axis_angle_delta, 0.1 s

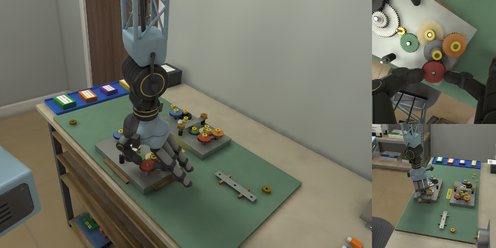R 500 -38 76, 11 3 -99, 29 -96 0, 33, tips 0 -30 158, 30 111 168, 0 26 160, -30 125 156. Camera 47 -420 596, 72 44 -54, 57 -82 10

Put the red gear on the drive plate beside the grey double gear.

position: 0.0 -0.1 -0.6; gripper: 1.8; thumb: 0.0 0.5 -0.2; index: 0.0 0.5 -0.4; middle: 0.0 -0.8 -0.3; ring: 0.0 0.1 -0.1
